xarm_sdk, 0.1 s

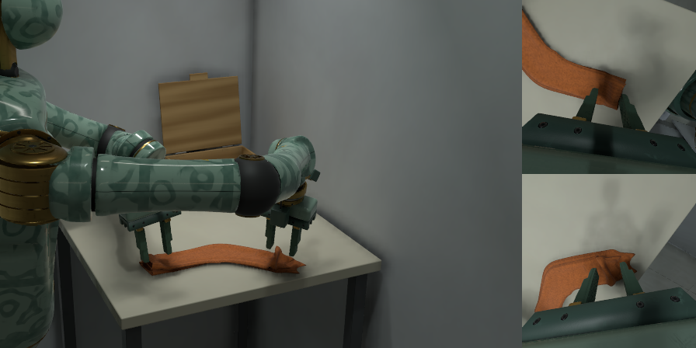R 608 -57 45, 5 21 -98, 66 -74 -13, 39. L 373 31 38, 12 1 -99, -99 -10 -12, 39. Base. Camera -72 -1270 723, 43 83 -35, 89 -45 3
right.set_servo_cartesian([608.5, -57.4, 44.9, -172.7, -10.3, 40.1])
right.set_gripper_position(303)
left.set_servo_cartesian([373.0, 31.0, 38.1, -173.1, 0.1, -84.0])
left.set_gripper_position(300)
base.move(0.0, 0.0, 0.0)

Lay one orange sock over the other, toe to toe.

right.set_servo_cartesian([618.2, -68.3, 44.1, -172.5, -10.0, 39.9])
right.set_gripper_position(373)
left.set_servo_cartesian([364.1, 30.2, 37.7, -173.1, 0.0, -84.1])
left.set_gripper_position(376)
base.move(-0.1, -0.1, 0.0)
